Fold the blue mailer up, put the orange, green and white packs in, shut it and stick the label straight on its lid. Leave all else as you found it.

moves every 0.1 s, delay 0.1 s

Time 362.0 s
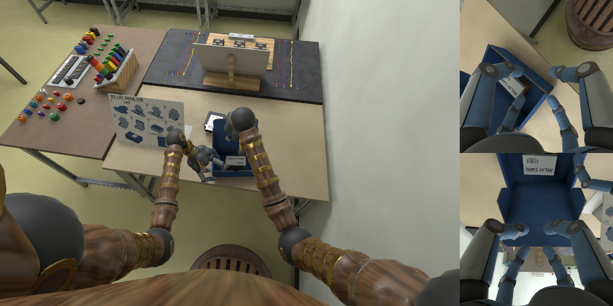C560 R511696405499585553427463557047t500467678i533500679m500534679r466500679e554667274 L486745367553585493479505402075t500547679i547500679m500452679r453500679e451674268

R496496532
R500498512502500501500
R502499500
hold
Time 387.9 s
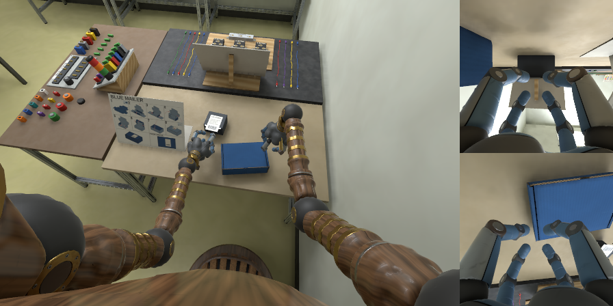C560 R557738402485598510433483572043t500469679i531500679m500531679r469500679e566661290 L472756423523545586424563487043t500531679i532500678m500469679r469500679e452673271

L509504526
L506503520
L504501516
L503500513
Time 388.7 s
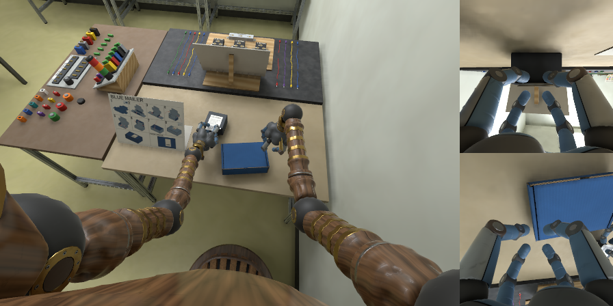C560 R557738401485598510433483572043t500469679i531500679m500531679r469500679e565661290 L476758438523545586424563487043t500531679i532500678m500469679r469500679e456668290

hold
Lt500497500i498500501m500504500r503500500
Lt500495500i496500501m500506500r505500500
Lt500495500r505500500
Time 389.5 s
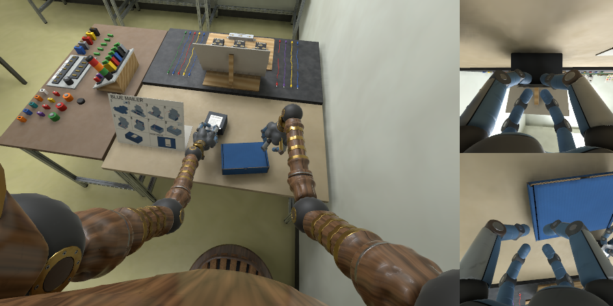C560 R557738401485598510433483572043t500469679i531500679m500531679r469500679e566661290 L476758438523546586424563487024t500522679i523500680m500479680r477500679e456668290

Lt500495500i493500499m500507499r506500500
Lt500495500i494500500m500506500r506500500
Lt500495500i495500500m500505500r506500500
Lt500495500i495500500m500506500r506500500
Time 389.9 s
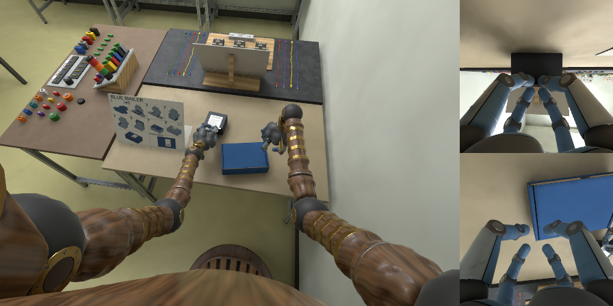C560 R557738401485598510433483572043t500469679i531500679m500531679r469500679e566661290 L476758438523546586424563487012t500516679i517500679m500485680r484500680e456668290

Lt500494499i494500499m500501499r506500499
Lt500500499i494500500r507500500
L500499499t500497498i497500498m500506497r505501497
Lt500493496i491500494m500513494r511501493
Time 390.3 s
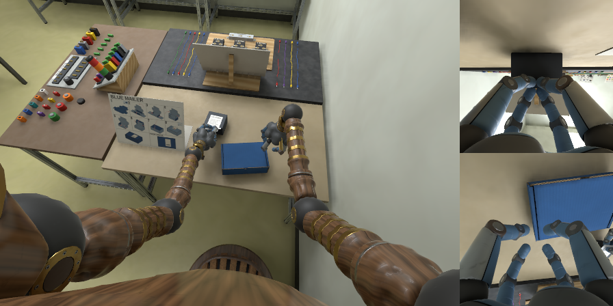C560 R557738402485598510433483572043t500469679i531500679m500531679r469500679e565661290 L476758438523545586424563487009t500514679i514500680m499486679r486499680e456669290

Lt500488494i484500489m500519490r517501488
Lt500488494i482500489m501520489r519501488
hold
Li484501490
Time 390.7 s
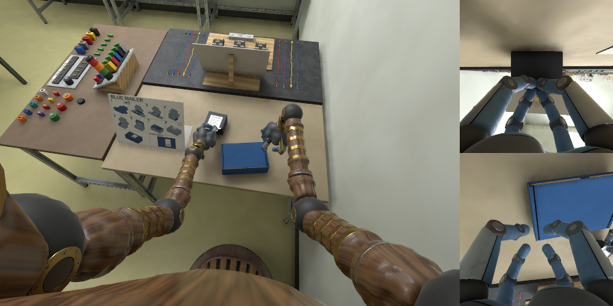C560 R557738402485598510433483572043t500469679i531500679m500531679r469500679e565661290 L476757439523545586424564487003t500511677i512499678m499488679r488499679e456668290

Li485501491
Lt500491494
R499499500500499500500 L499501498
R496499507500494500500 L499496499
R494499514500489500500 L500491500
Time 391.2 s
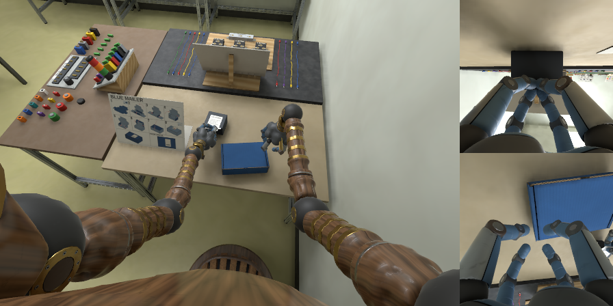C560 R556738402485598510432483571043t500469679i531500679m500531679r469500679e565660292 L476757439523545586424564487002t500511677i511500677m499489679r488499679e456669289

R496498511500492500500 L500486502
L501481504
L501477506t500492496i488500493m500515491r515500491
L502475507t500491495i486500492m500517490r516500490
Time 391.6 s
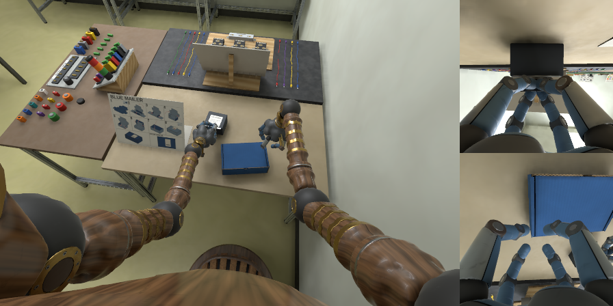C560 R555738405484598508426483565043t500469679i531500679m500531679r469500679e566658295 L477751440523546586424563487001t500510677i511500677m500490678r489500678e457669286

L503472505t500495497i491500495m499511493r511500493
L503468502
L505465496
L509465490501498500500t500493496i490500494m500513492r513500492
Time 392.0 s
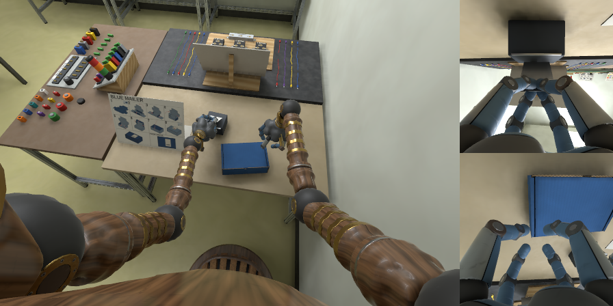C560 R555738406484598508426483565043t500469679i531500679m500531679r469500679e565658295 L478736442523546586424563486002t500511677i511500677m499489678r488500678e458671281

L515477483501497500500t500492495i488500493m500515491r515500491
L522489478501496500500t500491495i486500492m499517490r517500490
L525496475500496500500
L525497475500496500500
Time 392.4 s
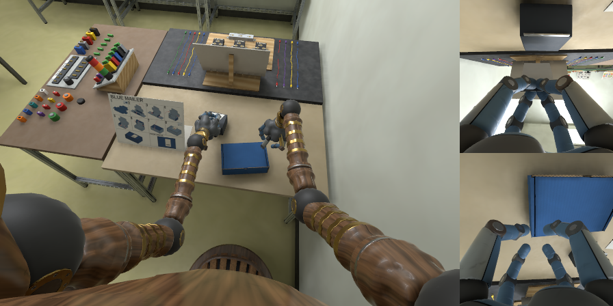C560 R555738406484598508426483565043t500469679i531500679m500531679r469500679e565658296 L486730434518546587424563482001t500511677i511500677m499490678r489500678e457673272

L524498476501495500500i487500492
L524499476501495500500
L526499473500495500500
L528499471500495500500
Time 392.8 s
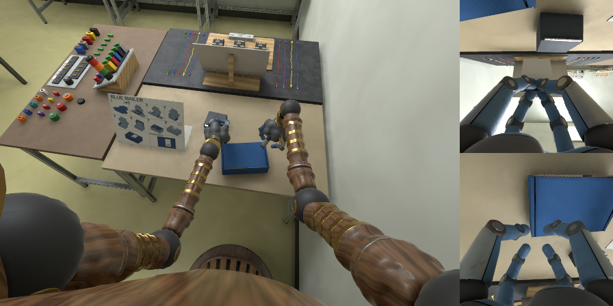C560 R555738406484598508426483565043t500469679i531500679m500531679r469500679e565658296 L495730425512546588425563478001t500511677i511500677m499490678r489500678e454674265

L530499470500495500500
L533499466500494500500
L536498463500493500500
L538498462500493500500
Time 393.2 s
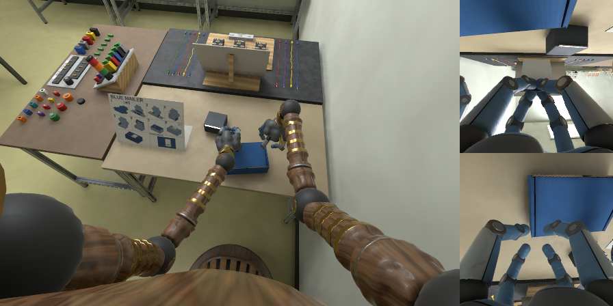C560 R555738406484598508426483565043t500469679i531500679m500531679r469500679e565658296 L509729411505546589427563472001t500511677i511500677m499490678r489500678e452674261

L539499461500493500500
L539499461500492500500
L535499465500493500500m498516490r517501489
L521500479500496500500
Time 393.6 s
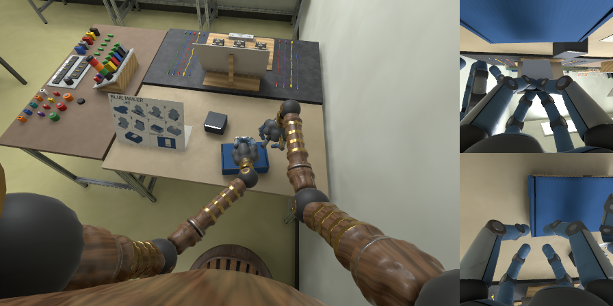C560 R555738406484598508426483565043t500469679i531500679m500531679r469500679e565658296 L527728393495545589431563464001t500511677i511500677m499490678r489500678e456674261

hold
L499501499
Lt500494497i493501496m498511494r512501493
hold
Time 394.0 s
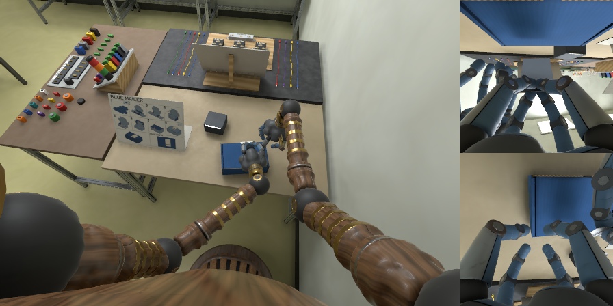C560 R555738406484598508426483565043t500469679i531500679m500531679r469500679e565658296 L529729392494545589432563463001t500511677i511500677m499490678r489500678e457674261

Lm501512493
L500507499
L500519499i491500495
L499526498
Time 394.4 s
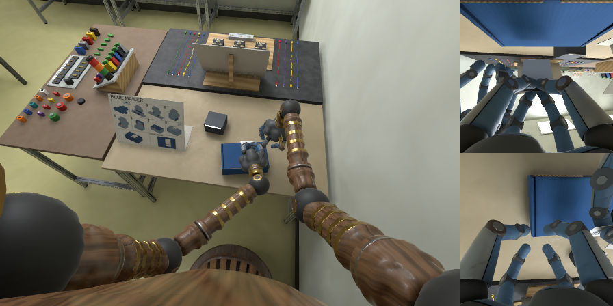C560 R555738406484598508426483565043t500469679i531500679m500531679r469500679e565658296 L529731392494545589432563463002t500511677i511500677m499490678r489500678e458674262

L499526496500501500500
L499523494
L499520491
L500517489
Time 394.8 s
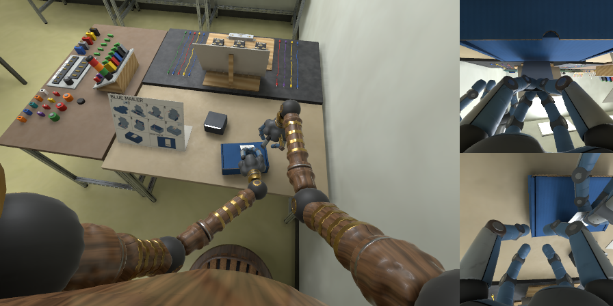C560 R555738406484598508426483565043t500469679i531500679m500531679r469500679e565658296 L529742390494545589431563464002t500511677i511500677m499490678r489500678e460674262

L500516489
L500515491
L500514492499500500500
L500510493
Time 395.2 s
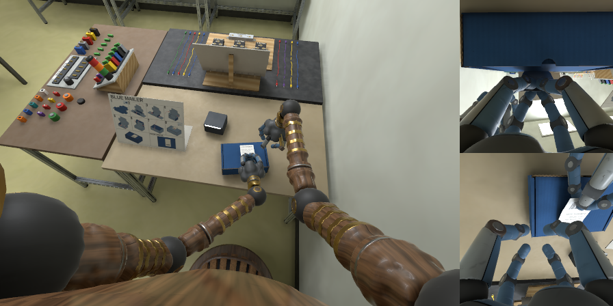C560 R555738406484598508426483565043t500469679i531500679m500531679r469500679e565658296 L529750386494545589431563464002t500511677i511500677m499490678r489500678e461674262

hold
hold
hold
hold
